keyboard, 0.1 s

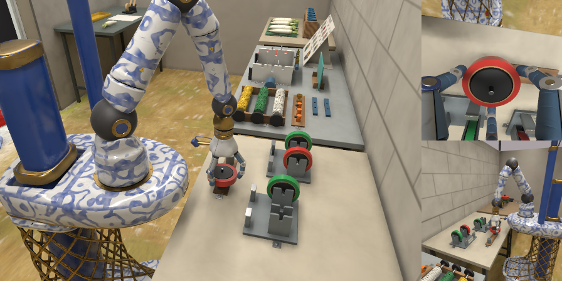R 45 658 820, 1 100 -1, 60 0 80, 95, tips 0 -57 146, 48 28 146, -47 27 147. Base. Camera 1505, 0 54 84, 100 -1 0

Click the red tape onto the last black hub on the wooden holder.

> z2 thumb 0 -2 0
